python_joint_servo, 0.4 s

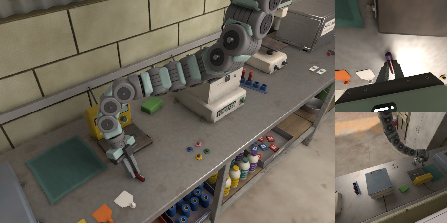R joints -3 7 24 13 63 -33 51, 487 -150 19, -11 37 -92, -96 -29 0, 17. Torso joints 541. Base. Camera 781 421 855, -49 -60 -64, -77 64 0
arm.servo_j([-0.059, 0.119, 0.426, 0.235, 1.092, -0.582, 0.892])
arm.gripper.move(0.017)
torso.move(0.541)
base.move(0.000, 0.000, 0.000)

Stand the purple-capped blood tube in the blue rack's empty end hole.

arm.servo_j([-0.055, 0.118, 0.428, 0.239, 1.098, -0.585, 0.900])
arm.gripper.move(0.009)
